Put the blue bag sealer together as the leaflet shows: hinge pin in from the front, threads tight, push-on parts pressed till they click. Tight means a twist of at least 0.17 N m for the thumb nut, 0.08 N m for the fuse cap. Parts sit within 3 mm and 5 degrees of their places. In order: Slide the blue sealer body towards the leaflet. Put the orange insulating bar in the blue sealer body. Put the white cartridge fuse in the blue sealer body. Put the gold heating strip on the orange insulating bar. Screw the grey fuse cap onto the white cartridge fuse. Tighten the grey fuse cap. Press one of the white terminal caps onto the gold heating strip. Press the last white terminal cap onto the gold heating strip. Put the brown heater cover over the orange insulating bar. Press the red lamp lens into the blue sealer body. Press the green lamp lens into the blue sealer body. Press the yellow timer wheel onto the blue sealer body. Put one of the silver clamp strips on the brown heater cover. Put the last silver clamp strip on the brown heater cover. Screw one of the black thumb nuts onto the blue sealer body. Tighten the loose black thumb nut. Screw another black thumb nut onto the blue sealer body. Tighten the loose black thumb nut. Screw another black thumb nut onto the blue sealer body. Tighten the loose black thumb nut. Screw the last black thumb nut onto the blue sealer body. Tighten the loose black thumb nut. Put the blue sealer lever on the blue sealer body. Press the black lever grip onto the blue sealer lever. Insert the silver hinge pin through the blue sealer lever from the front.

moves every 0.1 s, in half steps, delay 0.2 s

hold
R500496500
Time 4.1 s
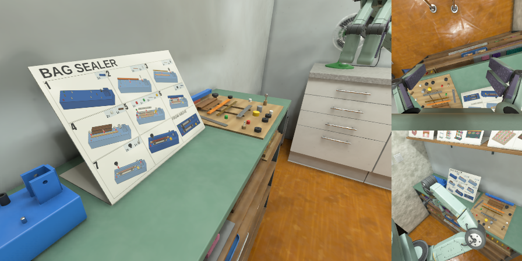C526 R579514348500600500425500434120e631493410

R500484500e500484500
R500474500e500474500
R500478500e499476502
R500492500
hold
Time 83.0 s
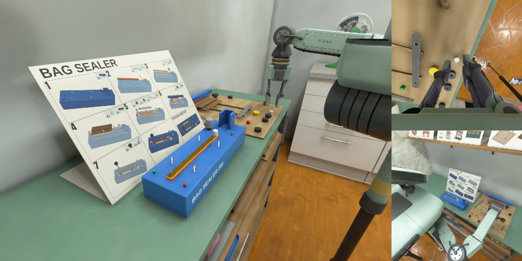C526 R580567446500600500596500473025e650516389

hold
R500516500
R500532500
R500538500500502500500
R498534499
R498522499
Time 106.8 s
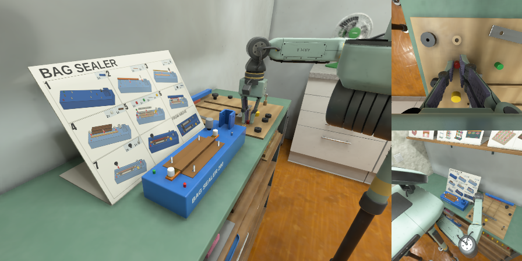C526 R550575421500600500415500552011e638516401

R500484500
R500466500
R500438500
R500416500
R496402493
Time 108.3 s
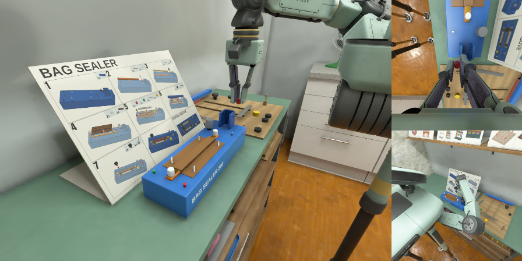C526 R528543381500600501415500552011e612494410

R431502381e341510541
R435504384e336508523
R435504384e335502504
R435506384e332504484
R433508384e328516471
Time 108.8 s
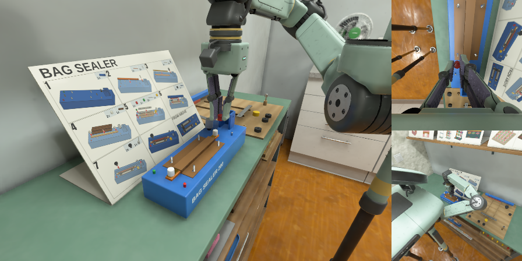C526 R511544351500600501415500552011e571494416

R433512384e337514453
R437518389e354516443
R454538419e391534457
R472556451e434540477
R487558478
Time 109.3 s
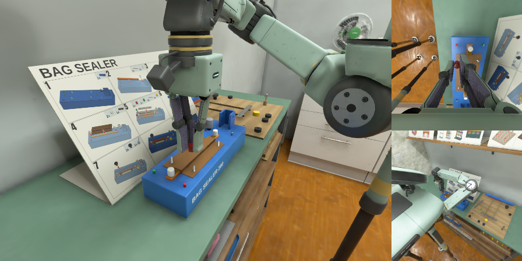C526 R495548323501600501415500552011e532497405

R496544493
R500522500
hold
hold
hold
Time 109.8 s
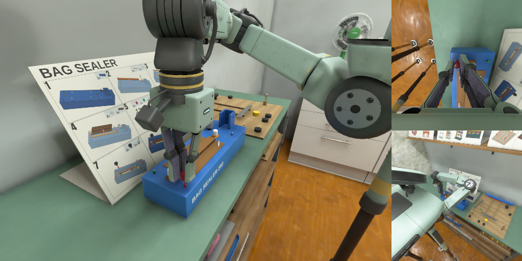C526 R494557321500600500415500552011e528502404

hold
R499510502
R501518502
R502520501501500498500
R500516500
R500510500
hold
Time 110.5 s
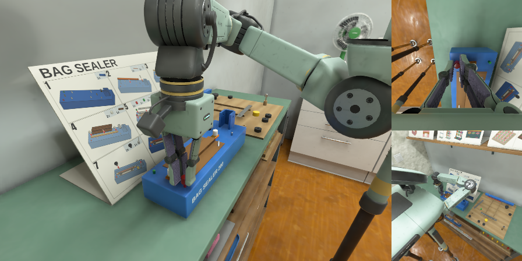C526 R494560321501600500415500552011e528503404

R500500500
hold
hold
R500506500
R500514500
R500518500
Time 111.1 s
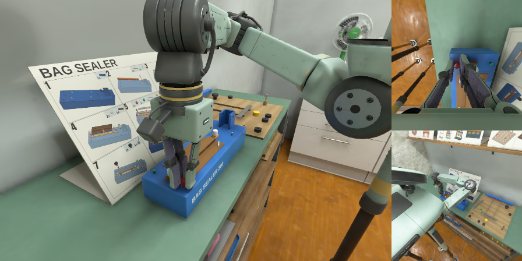C526 R494562321501600500415500552011e528504404

R500522500
hold
hold
R500514500
R500508500
R500502500
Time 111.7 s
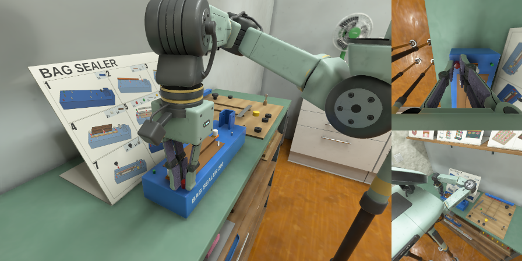C526 R494562321500600500415500552011e528504404

R500498500
R500496500
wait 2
R500498500
R500500500500500500510
hold
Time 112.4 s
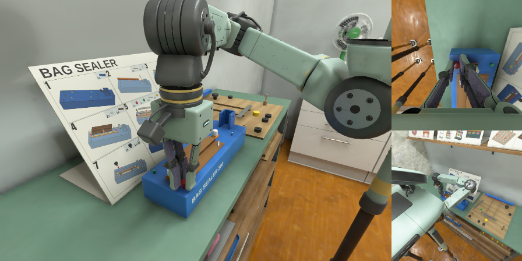C526 R494562321501600500415500552011e528504404

R500502500
hold
R500498500
R500486500
R501468502
